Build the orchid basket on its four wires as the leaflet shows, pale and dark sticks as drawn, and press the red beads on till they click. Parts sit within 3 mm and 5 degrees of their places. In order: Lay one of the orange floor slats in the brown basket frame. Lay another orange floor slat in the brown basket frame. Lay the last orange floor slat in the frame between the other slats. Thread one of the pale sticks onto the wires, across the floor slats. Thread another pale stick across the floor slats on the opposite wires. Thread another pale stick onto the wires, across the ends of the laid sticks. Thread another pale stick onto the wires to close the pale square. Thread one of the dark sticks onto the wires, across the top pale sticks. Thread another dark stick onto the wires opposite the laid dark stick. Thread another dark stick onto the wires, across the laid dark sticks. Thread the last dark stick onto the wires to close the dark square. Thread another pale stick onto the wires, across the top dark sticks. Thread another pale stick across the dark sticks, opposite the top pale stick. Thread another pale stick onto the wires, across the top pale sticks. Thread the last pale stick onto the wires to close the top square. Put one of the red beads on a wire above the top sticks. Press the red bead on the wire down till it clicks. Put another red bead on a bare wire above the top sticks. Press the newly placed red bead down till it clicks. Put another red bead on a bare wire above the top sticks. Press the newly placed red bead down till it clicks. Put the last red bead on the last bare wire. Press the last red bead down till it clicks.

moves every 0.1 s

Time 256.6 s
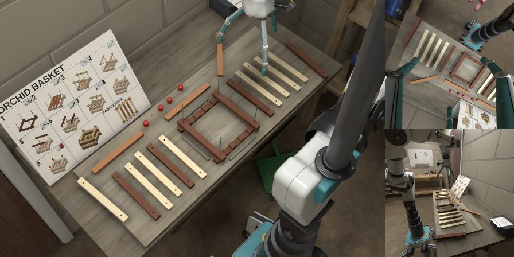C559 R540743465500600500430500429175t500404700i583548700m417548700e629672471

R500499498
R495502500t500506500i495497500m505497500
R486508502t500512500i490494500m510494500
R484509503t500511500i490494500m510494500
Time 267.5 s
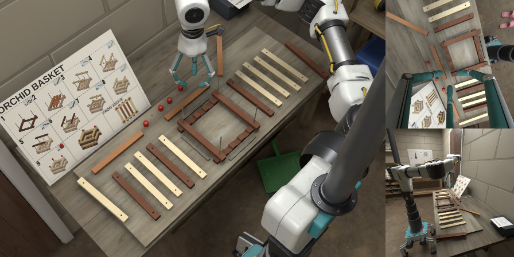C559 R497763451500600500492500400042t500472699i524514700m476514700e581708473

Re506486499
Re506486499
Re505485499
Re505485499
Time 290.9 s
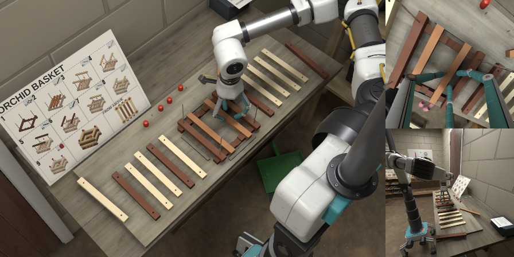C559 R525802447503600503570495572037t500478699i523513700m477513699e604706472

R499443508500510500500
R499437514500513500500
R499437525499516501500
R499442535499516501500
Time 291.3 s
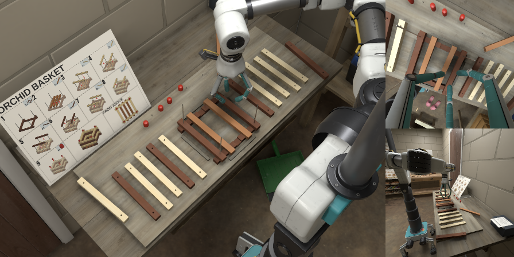C559 R525781452503600503579496561037t500478699i523513700m477513699e608698472

R498455548500517501500
R497469558500516500500
R497485565500517500500
R497498568500516501500e500498500
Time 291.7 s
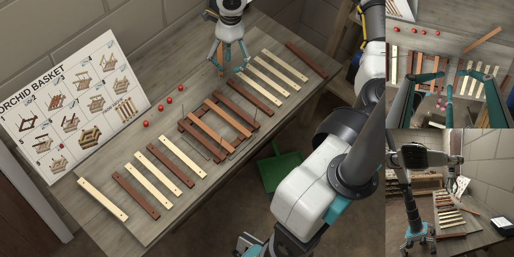C559 R524768472502600501590497543037t500478699i523513700m477513699e611694472

R497509568500516501500
R497516566501516501500
R498524563501517501500
R498530560501517501500
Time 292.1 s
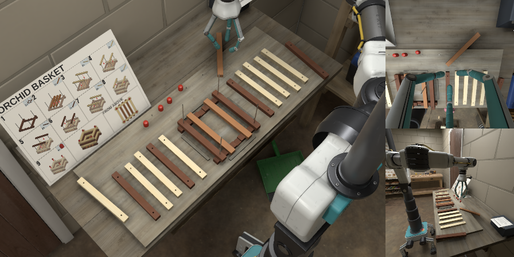C559 R522774497501600500597499523037t500478699i523513700m477513699e607696472

R498540553501517501500
R498547545501516501500
R499552531501512501500
R499551519501509501500
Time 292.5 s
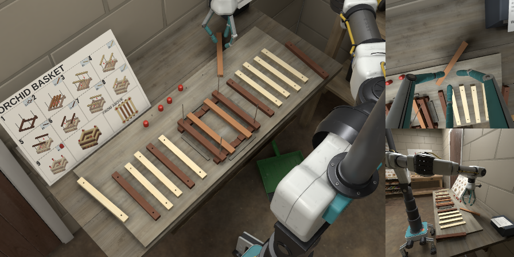C559 R522790514501600499600499504037t500478699i523513700m477513699e599703473

R500540508
R500527502
R500513498
hold
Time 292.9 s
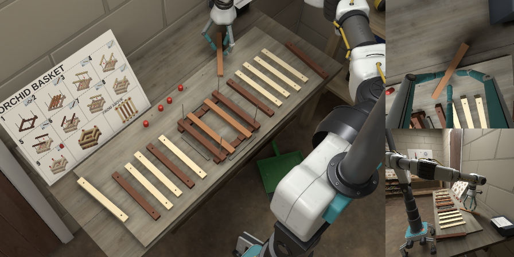C559 R521802517500600499600500500037t500478699i523513700m477513699e596708472

hold
hold
R500505498t500495500m499501500
R500511498t500494500
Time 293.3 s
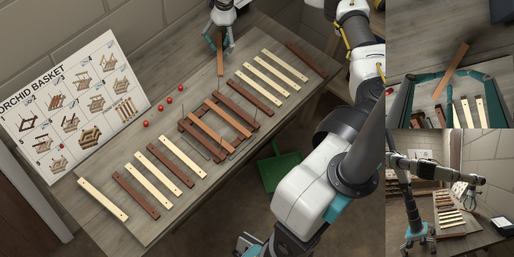C559 R522803517500600500600500500038t500477699i523513700m477513699e596708472

R501516498
R501515499
R501510498
hold
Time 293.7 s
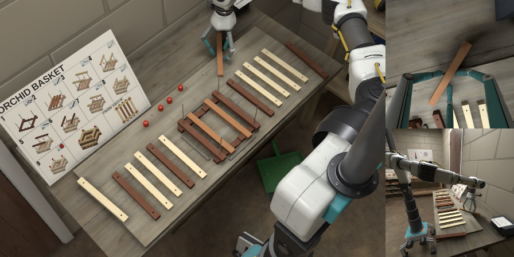C559 R522809517500600499600500500042t500472699i523513700m476514699e595711472

hold
hold
R500498499
Rt500507501i494496500m506496500
Rt500511499
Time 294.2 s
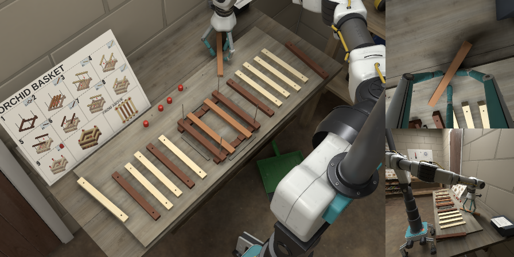C559 R522809517500600500600500500038t500474700i522513700m478513699e595711471

Rt500512498
Rt500513496
Rt500514496i498498500m503498500
Rt500514496i497496499m504495500
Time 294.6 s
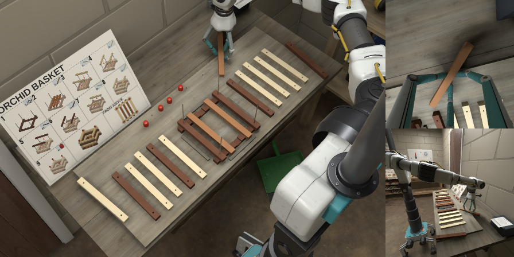C559 R522809517500600500600500500028t500485698i518513700m482513700e595711472

Rt500514495i496492498m505492499
Rt500514495i495489497m505488497
R500499498i495486496m505485496
Ri495485496
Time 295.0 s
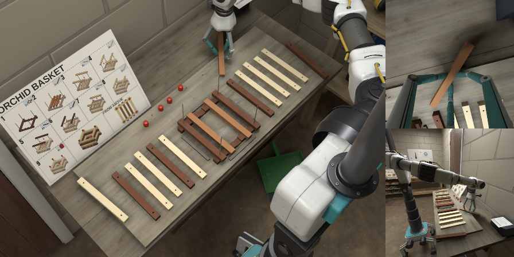C559 R522809517500600500600500500026t500485698i518513700m482513700e595711472

hold
hold
hold
R500491498
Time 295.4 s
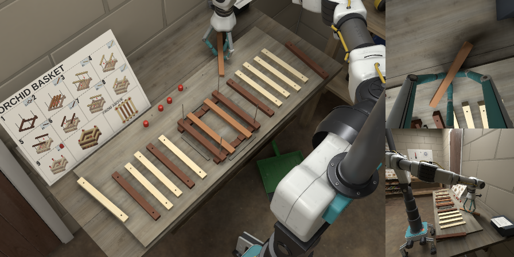C559 R522809516500600500600500500026t500484698i518511700m482511700e595711471

R500482498
R500465495501498500500
R500450490501495499500e511476503
R499439480501490498500
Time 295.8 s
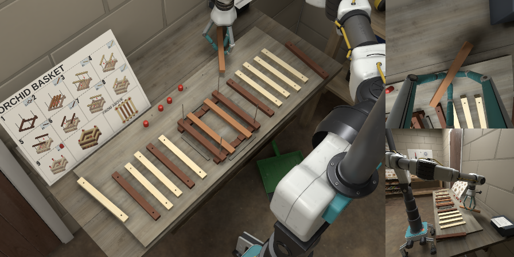C559 R522799515500600500600500502026t500484698i518511700m482511700e598706472

R498437468501487497500
R497442455501485497500
R497449445501484496500
R496459436501484496500
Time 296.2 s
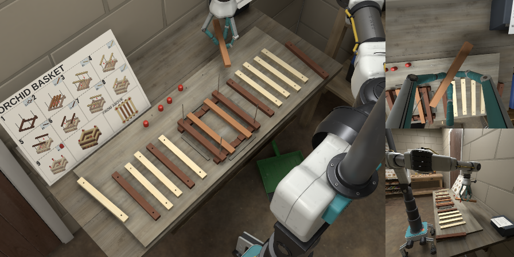C559 R521778502503600503598497520026t500484698i518511700m482511700e604697473

R496467432500484496500
R496476428500484496500
R496483426500484496500
R495492425501484497500e489495501
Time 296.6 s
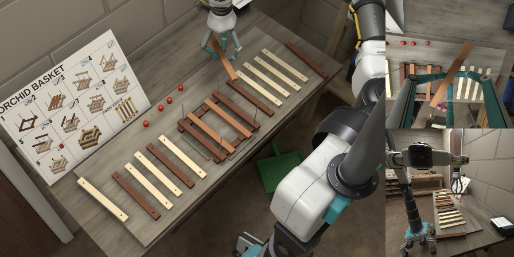C559 R520769477507600505592492539026t500484698i518511700m482511700e604693473

R495500425501484497500e483497501
R496514428500484496500e480503502
R497528433500484496500
R497545445500484496500
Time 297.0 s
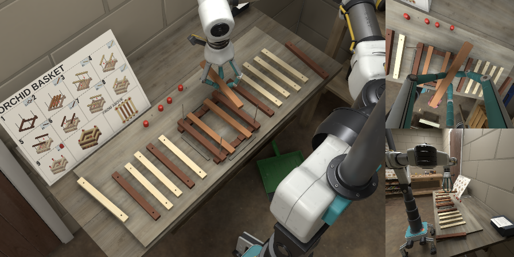C559 R519773451510599509581487557026t500484698i518511700m482511700e595693473

R497556458500484497500
R499561473500488498500
R500558485500492499500
R500545493
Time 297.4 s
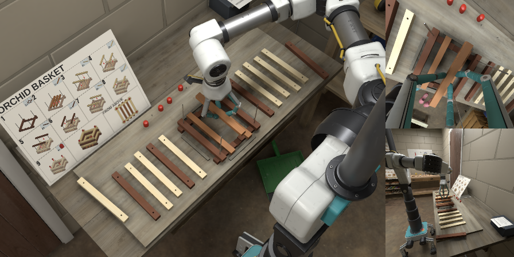C559 R518794440511599511571484569026t500484698i518511700m482511700e587703472

R500530497
R500515499
hold
R500500499
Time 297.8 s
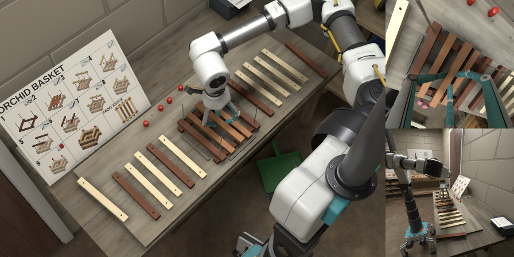C559 R518802440511599511570484570026t500484698i518511700m482511700e586707472

hold
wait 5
R499500498501500499500
R498502497503500497500
R497504496505500495500
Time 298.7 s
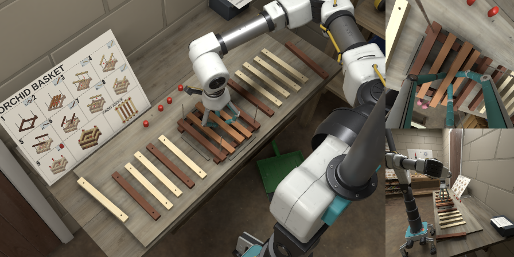C559 R518803440512599512570483569026t500484698i518511700m482511700e584708472

R497505495505500495500
R498505496
R499506496
R501505498497500503500e511500501
